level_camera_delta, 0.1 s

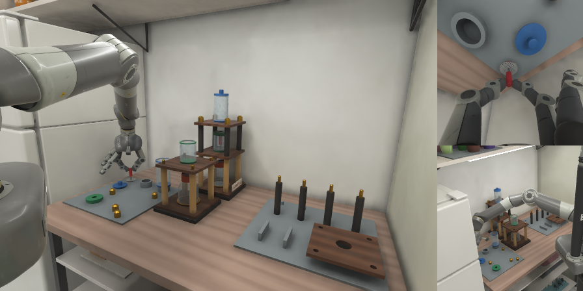R -403 343 1069, -12 95 29, -96 -4 -28, 9, tips 0 -20 175, 30 111 168, 0 13 178, -30 113 166. Base. Camera 417, 0 21 98, 100 -2 0

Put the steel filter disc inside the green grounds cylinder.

R502481498500500500491t500507498i500497502m500489496r500492505 B500500500
